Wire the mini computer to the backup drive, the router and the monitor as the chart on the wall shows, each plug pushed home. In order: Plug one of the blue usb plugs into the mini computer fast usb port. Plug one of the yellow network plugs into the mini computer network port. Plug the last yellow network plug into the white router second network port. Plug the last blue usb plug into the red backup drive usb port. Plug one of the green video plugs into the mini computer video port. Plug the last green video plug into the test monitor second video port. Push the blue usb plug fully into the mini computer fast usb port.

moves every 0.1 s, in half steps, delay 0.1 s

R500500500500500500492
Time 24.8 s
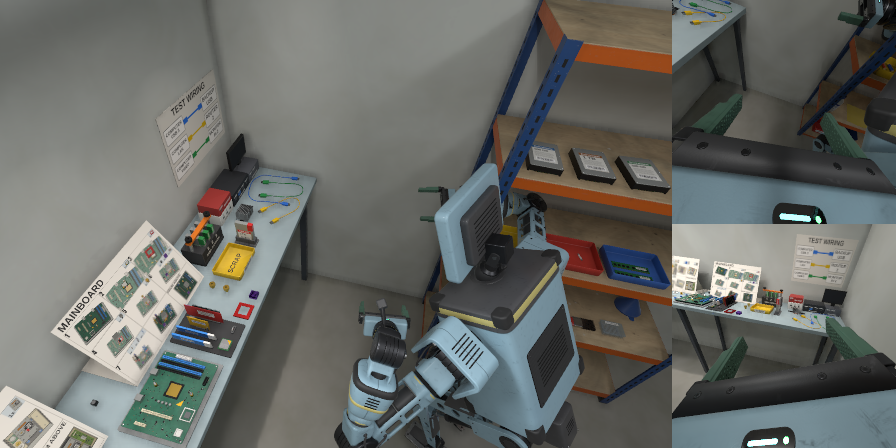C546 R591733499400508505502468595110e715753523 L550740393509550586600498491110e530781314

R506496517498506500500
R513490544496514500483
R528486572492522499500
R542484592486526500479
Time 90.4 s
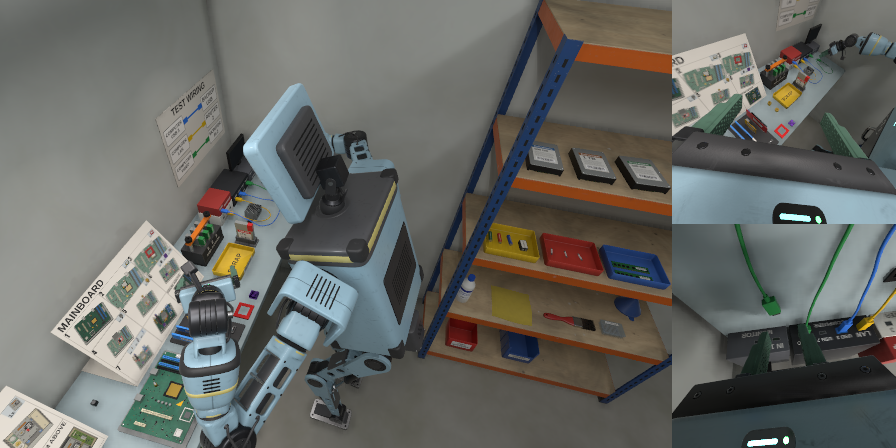C546 R432784593442581503495500400039e535717570 L433694384471550582594498535110e454735303

hold
hold
R502516504500494500500
R505532509502488500500
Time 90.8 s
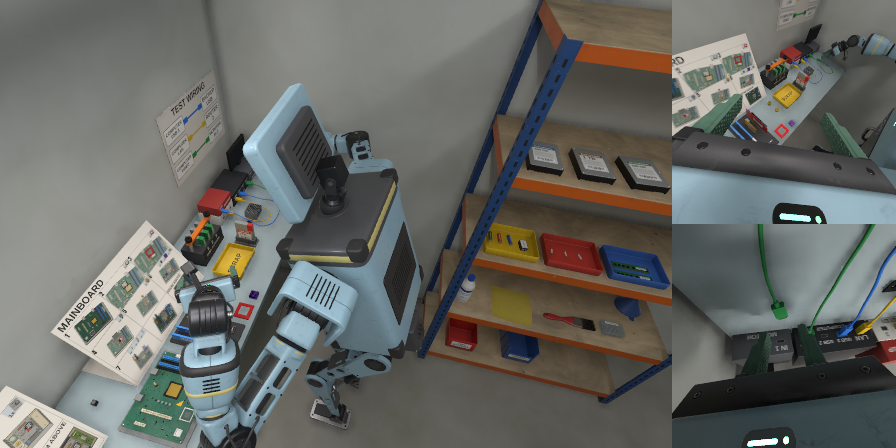C546 R434784594442581501498499400039e537717570 L433694384471550582594498535110e454735303

R505542509502490500500
R500540504500494500500
R498534502500496500500
R498526502
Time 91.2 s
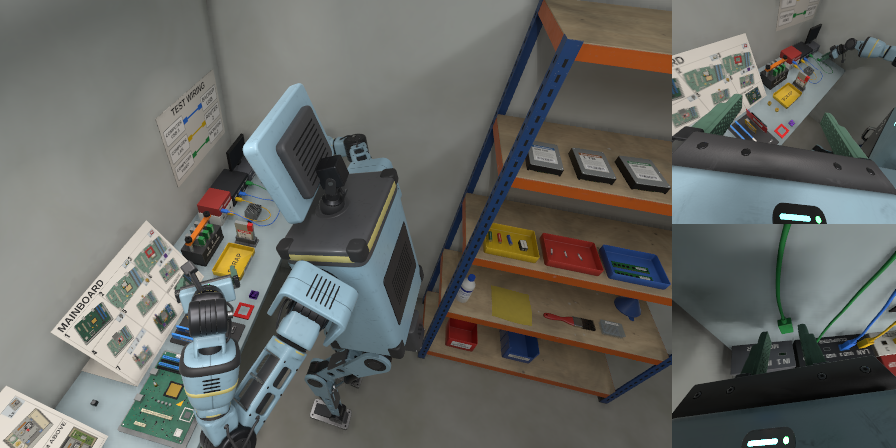C546 R435792595442581497505500400039e534721569 L433694384471550582594498535110e454735303

R498514500
hold
hold
R502502500500500500461
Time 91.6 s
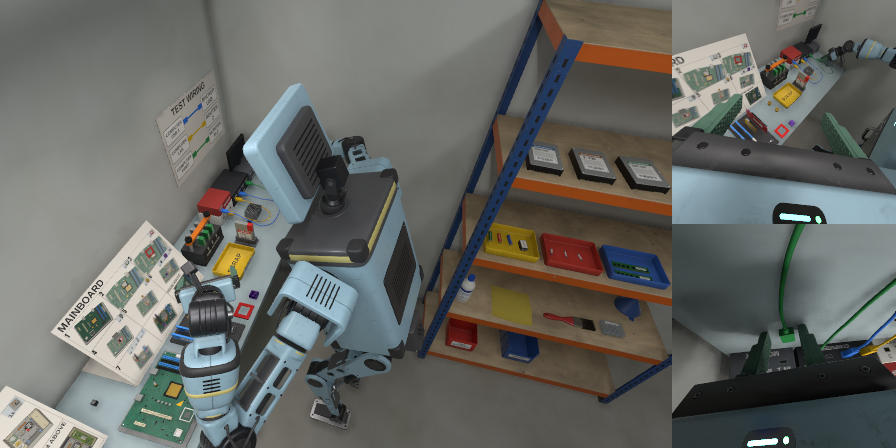C546 R434795595441581496506500400039e533723568 L433694384471550582594498535110e454735303

hold
hold
hold
hold
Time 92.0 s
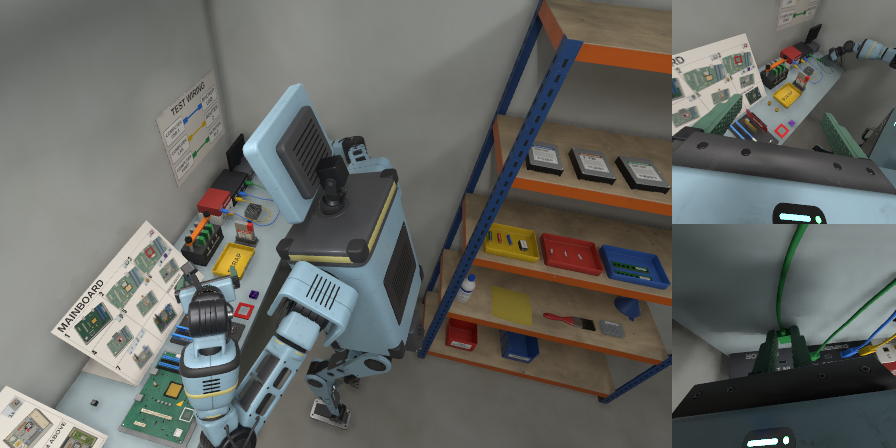C546 R435795595441581496506499400019e533723568 L433694384471550582594498535110e454735303

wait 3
R498476504500502498500e500482504
R495452507500506498500
R483448526500524500500
R473470543498540502500
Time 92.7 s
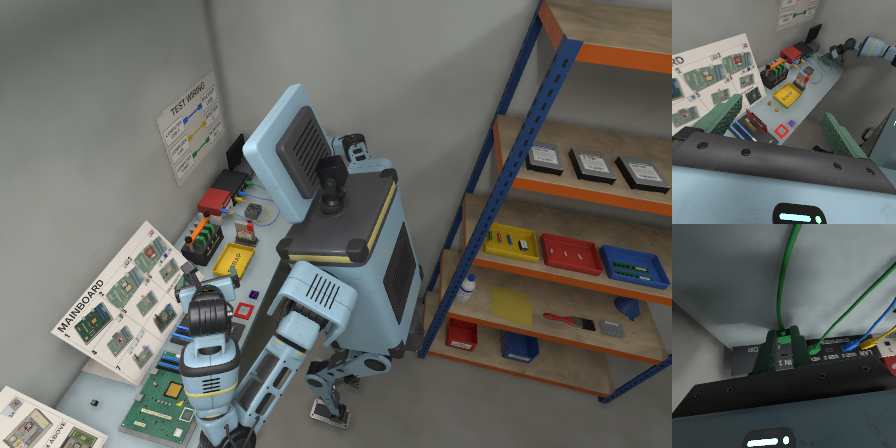C546 R434790596442581498504500400019e534720569 L433694384471550582594498535110e454735303

R469494543500536502500
R470512531500524500500
R476518517500514500500
R483518508
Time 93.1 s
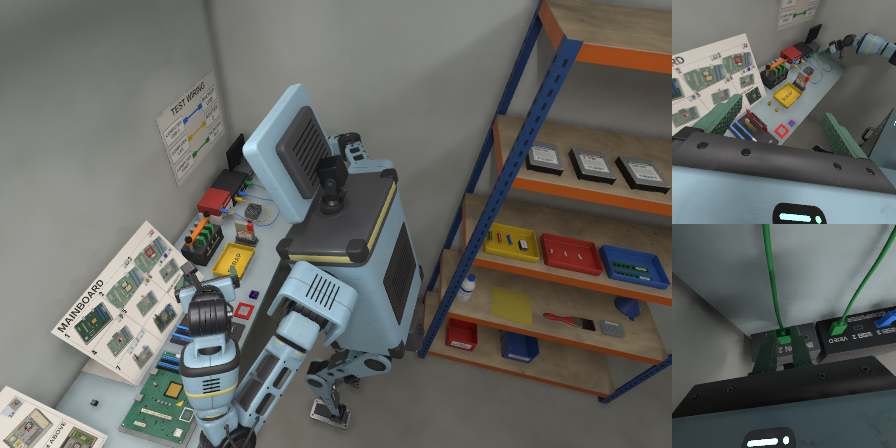C546 R429787604442581511481500402019e527720568 L433694384471550582594498535110e454735303

R492512503
R496504500
hold
hold
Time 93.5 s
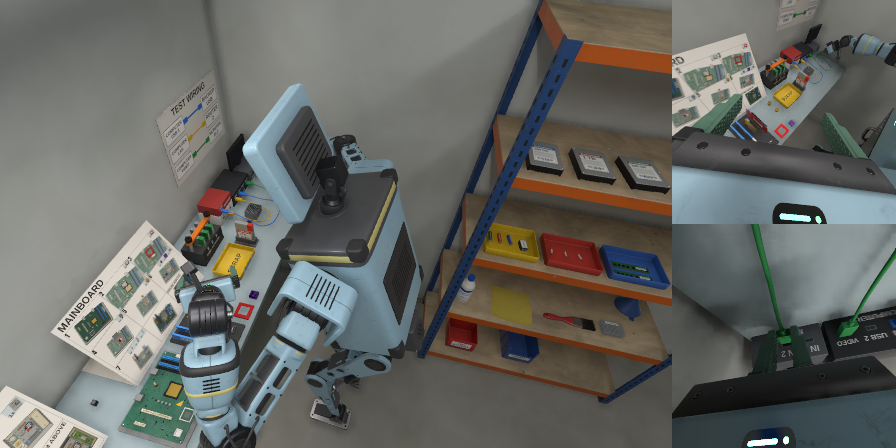C546 R425790605443581513477500403019e524721568 L433694384471550582594498535110e454735303

hold
R500500502502498502500
R498500504502496504500
R495500505502496504500
R492500503502496502500
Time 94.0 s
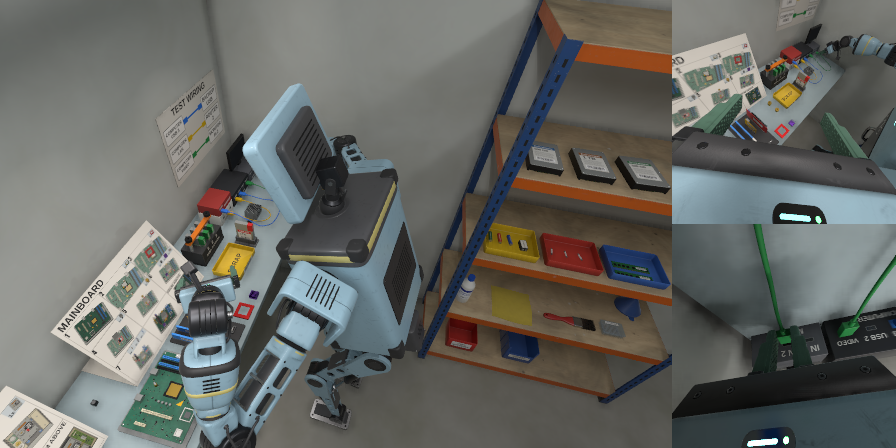C546 R425790606442580513479500402019e524722568 L433694384471550582594498535110e454735303

R486500502
R481500504
R477498505
R473500505
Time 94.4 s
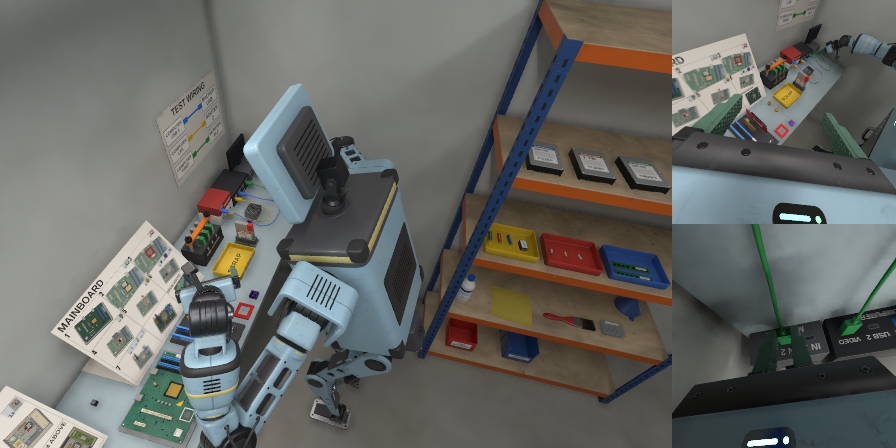C546 R424790606441580512481500402019e522723567 L433694384471550582594498535110e454735303

R475500503
R484500502
R492500501
R498500500
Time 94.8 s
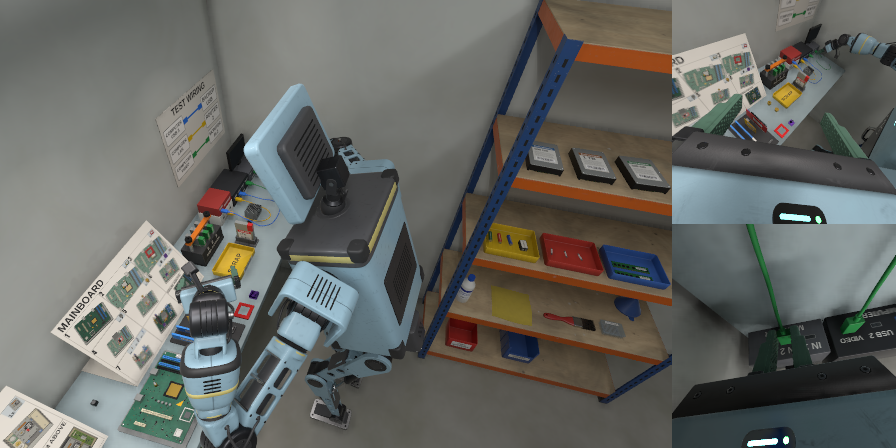C546 R422790607442580512480500402019e519723566 L433694384471550582594498535110e454735303

R498500498
hold
hold
R502500498
R506500497
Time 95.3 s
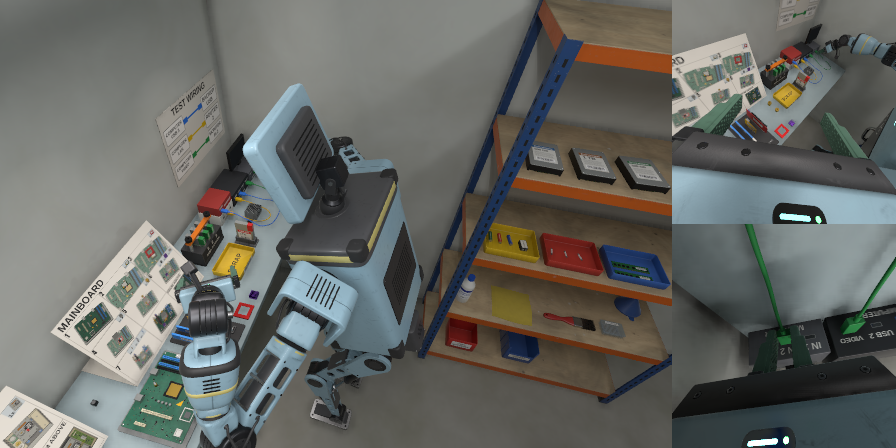C546 R422790607441580512480501402019e521723566 L433694384471550582594498535110e454735303

hold
hold
R506500497
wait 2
R506500497
R504500496500500500514
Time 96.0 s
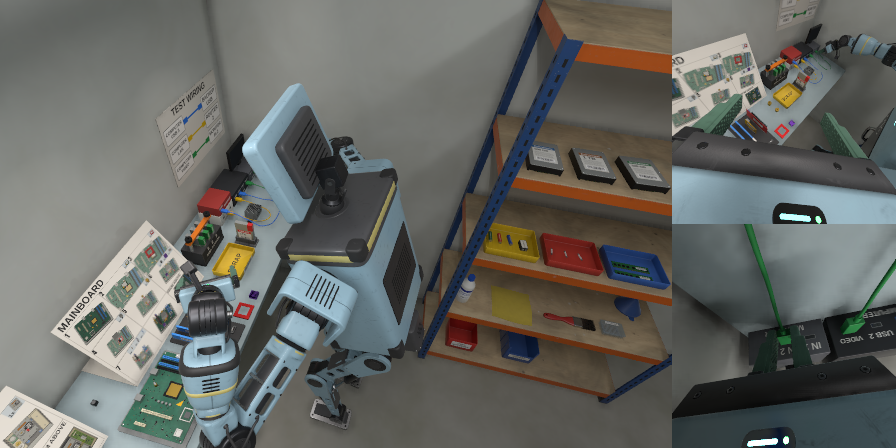C546 R422790607440579513480501402019e521723567 L432695384471550582594498535110e454735303

hold
R504500498
hold
R502498500
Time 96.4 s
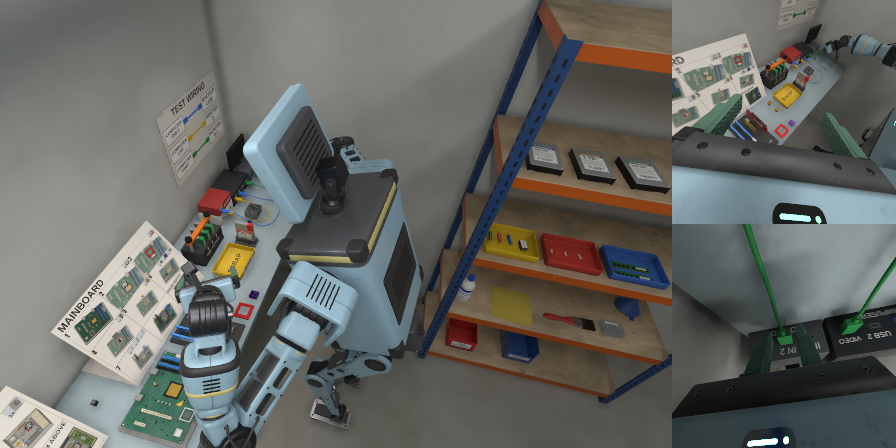C546 R423790606440579513480501402033e522723567 L433694384471550582594498535110e454735303

R508478497
R517456492500500500527e529470511
R531442477e548460516
R541436461498498498540
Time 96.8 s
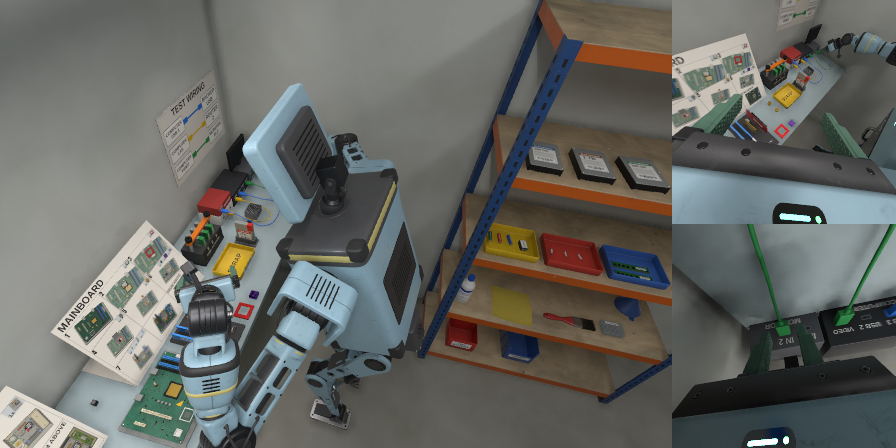C546 R425784605440579513480501402042e525720568 L433694384471550582594498535110e454735303

R546438449498498498540
R545442445500500500540
R538456452498500500531
R526468465
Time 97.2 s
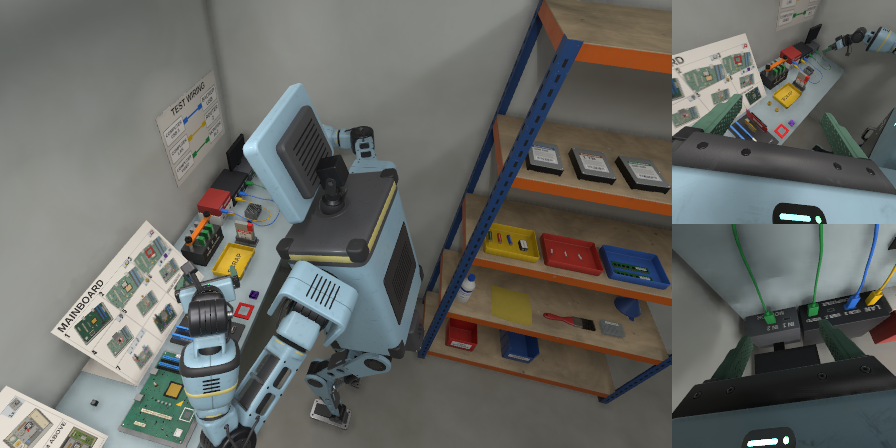C546 R435771595440579513480501402100e540712570 L433695384471550582594498535110e454735303

R512484481
hold
hold
hold
R484508482500500498460
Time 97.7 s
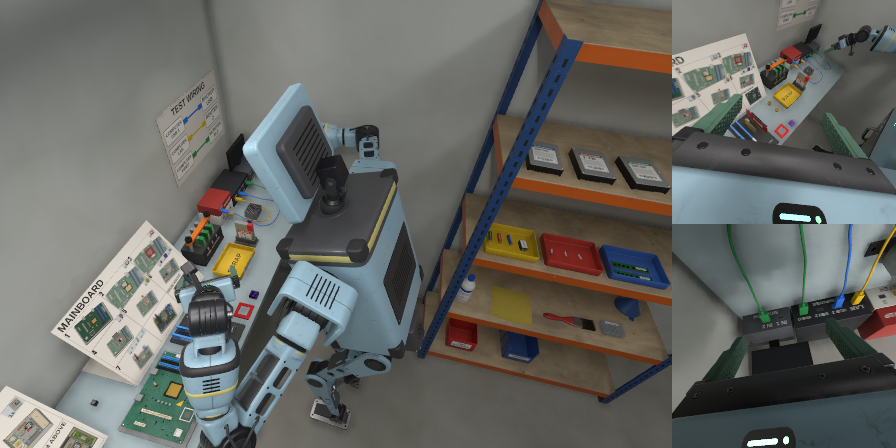C546 R437768592441579512480500402109e545711570 L433695384471550582594498535110e454735303

R466518462500500498460
R447526441498500496460
R438530432498502496460
R434530428498504496460e430514494
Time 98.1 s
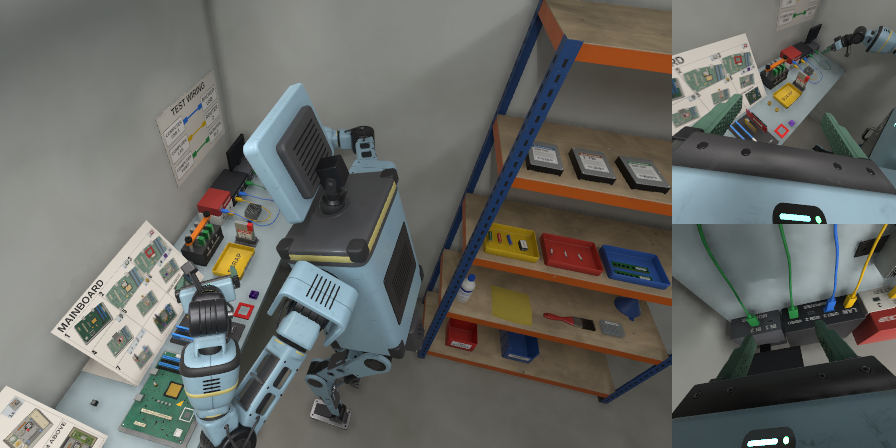C546 R431771584442581512480500402075e539712570 L433694384471550582594498535110e454735303

R436532430498502496467e423510491
R439534436498502496500e427514487
R448538446498502496500
R463540469
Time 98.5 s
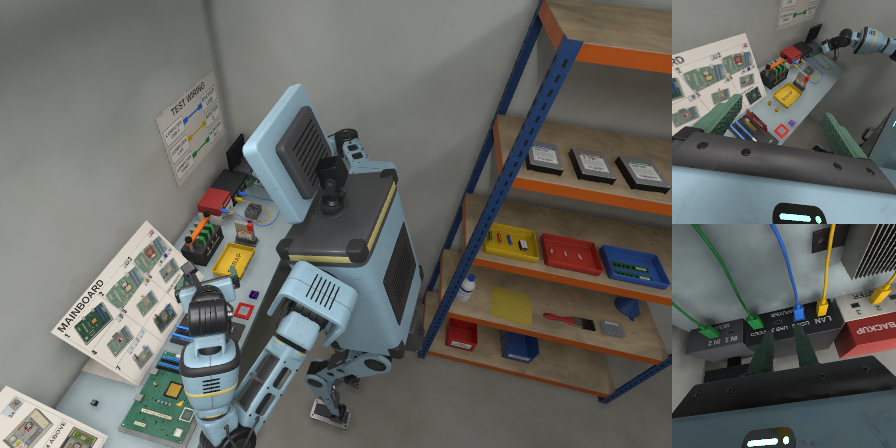C546 R417778570445582513478500402028e523716568 L433695384471550582594498535110e454735303

R477540489
R488540501
R490532503500500500500
R494520501
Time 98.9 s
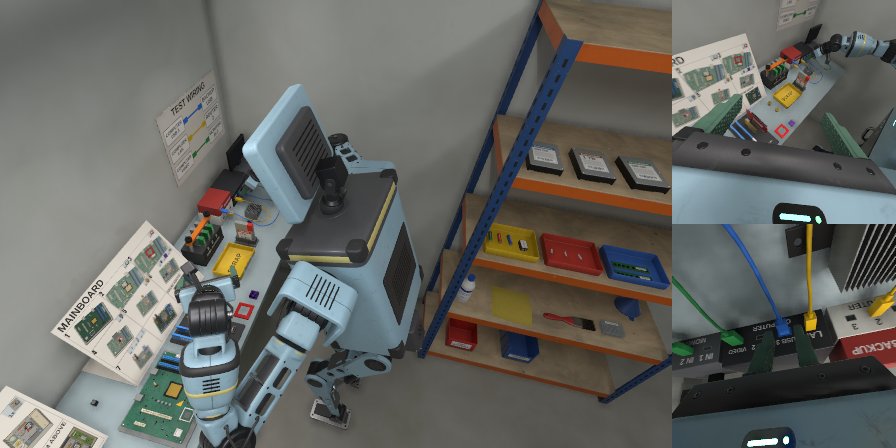C546 R411787565446583513477500403028e515720566 L433694384471550582594498535110e454735303

hold
hold
R500498500500500500472
hold
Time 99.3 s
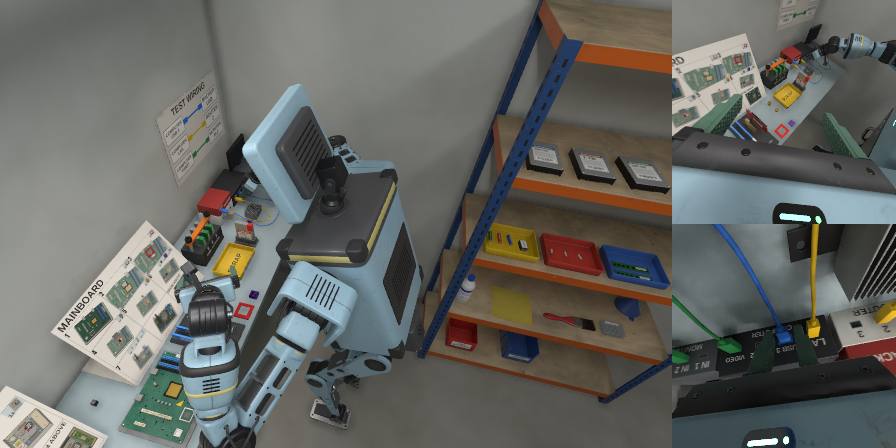C546 R410789565446583513477500403028e514721565 L433694384471550582594498535110e454735303

R500500500
hold
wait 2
R494500501
R490500503
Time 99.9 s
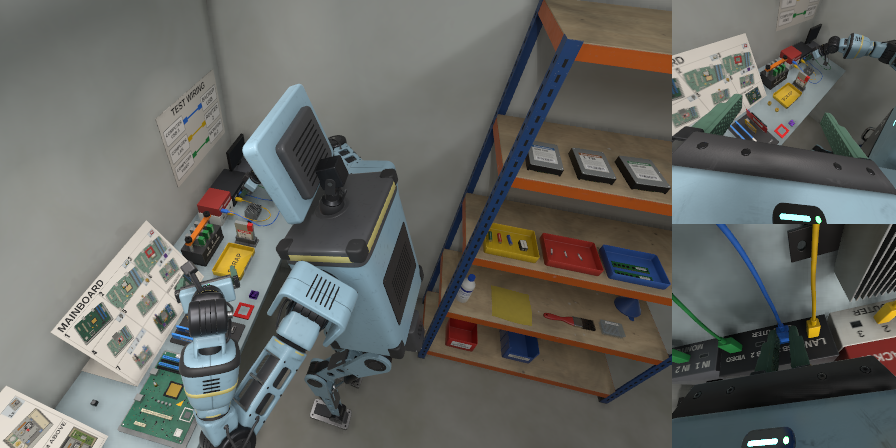C546 R410789566446583513477500403015e514721565 L433694384471550582594498535110e454735303

R488500503
R490500503
R500500500
R506500499
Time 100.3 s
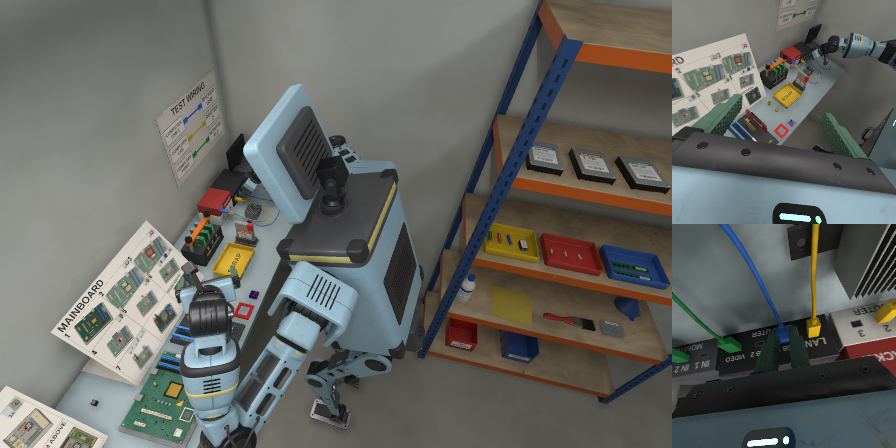C546 R410789566446584512477500403015e513721565 L433694384471550582594498535110e454735303

R508500497
hold
hold
R504500498
R504500498498500498514
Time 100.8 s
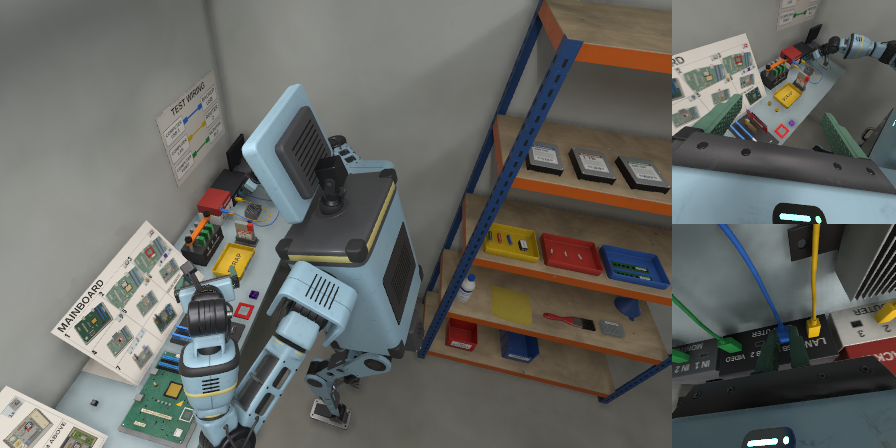C546 R410789566445583513477500403015e515721565 L432695384471550582594498535110e454735303

R504500498
hold
hold
R500498500
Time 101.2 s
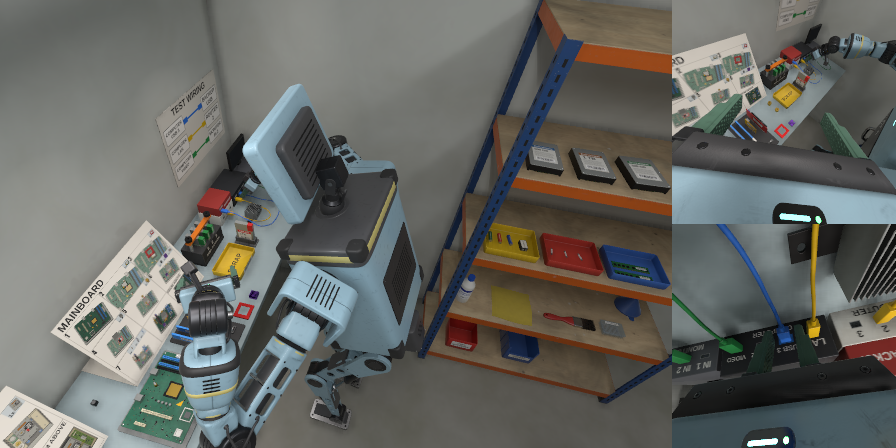C546 R411789566446583512477500403029e515721565 L433694384471550582594498535110e454735303

R508480499
R519458494500500500527
R535442492
R552436488500500500540
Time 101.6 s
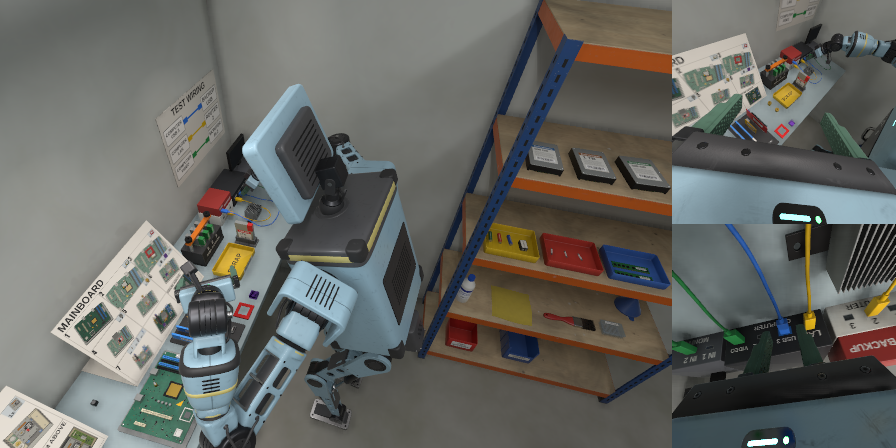C546 R413783565446583512477500403042e517719566 L433694384471550582594498535110e454735303

R562436485500500500540e565468516
R564442483500500500540e563466513
R554454486500500500532
R541472491
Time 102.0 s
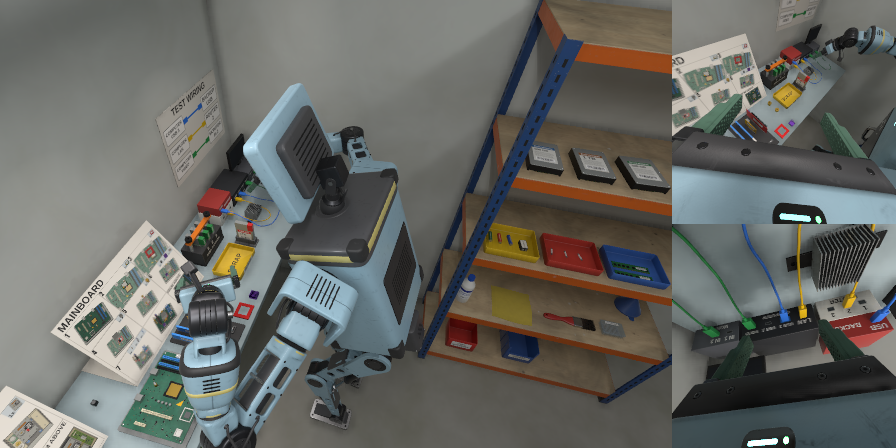C546 R426770562445583513477500403099e530713570 L433695384471550582594498535110e454735303

R521482496
hold
hold
R498500500
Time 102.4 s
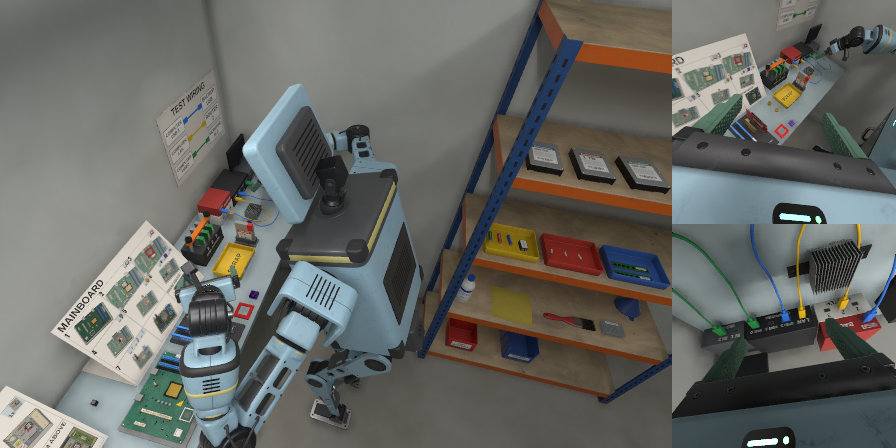C546 R430767561446583513477500403110e536711570 L433694384471550582594498535110e454735303

hold
hold
hold
hold
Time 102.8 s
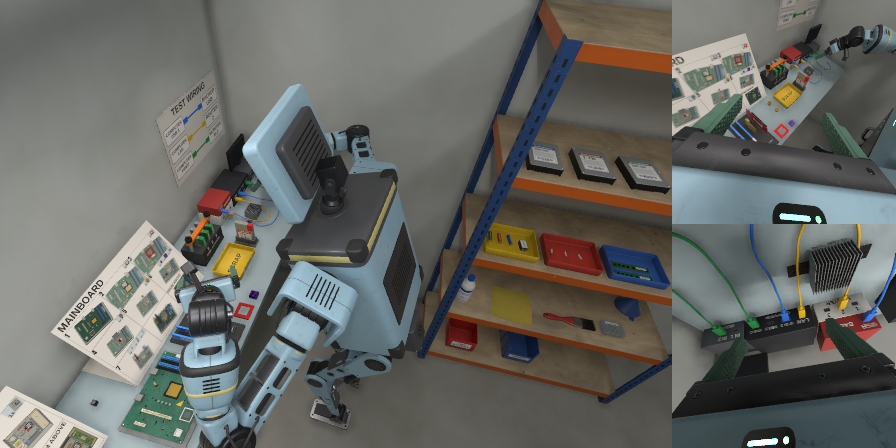C546 R430767561446583513477500403110e535711570 L433694384471550582594498535110e454735303

hold
hold
hold
hold
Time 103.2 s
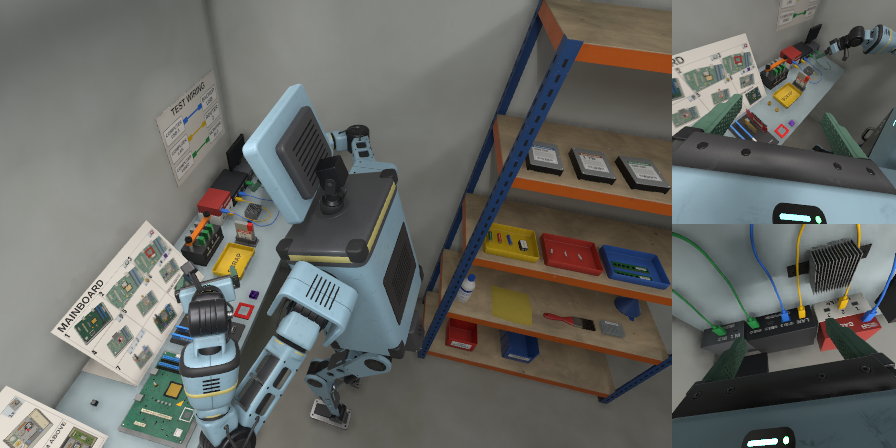C546 R430767561446583513477500403110e535711570 L433694384471550582594498535110e454735303

done
